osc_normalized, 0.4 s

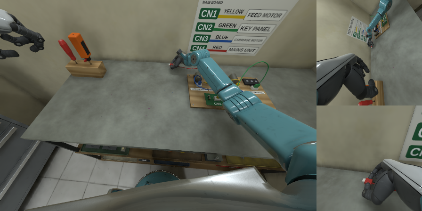R 758 -181 825, 25 60 -76, 93 -38 0, 4, tips 17 33 106, 18 60 108, 6 44 67. L 502 288 1092, 34 16 -93, -43 90 0, 14, tips 17 -26 106, 18 -67 108, 6 -44 74. Base. Camera 182 -11 1249, 56 -8 -83, -15 -99 0

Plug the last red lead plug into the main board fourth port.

[-0.010, -0.020, 0.020, 0.000, 0.000, 0.000, 1.00, 0.000, 0.000, 0.000, 0.000, 0.000, 0.000, 0.000, 0.007, -0.018, 0.000, 0.000, 0.000, 0.000, 0.000, 0.000, 0.70, 0.000, 0.000, 0.000, 0.000, 0.000, 0.000, 0.000, 0.000, 0.000, 0.000, 0.000, 0.000]
